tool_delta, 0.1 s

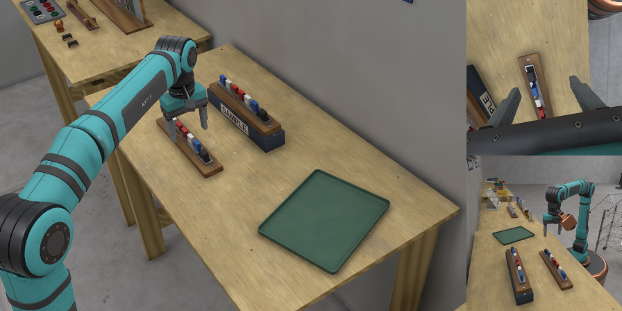R -182 796 1055, 0 100 0, -85 0 -53, 80. Base. Camera 1827, -5 64 76, 100 8 0

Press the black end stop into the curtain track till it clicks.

done
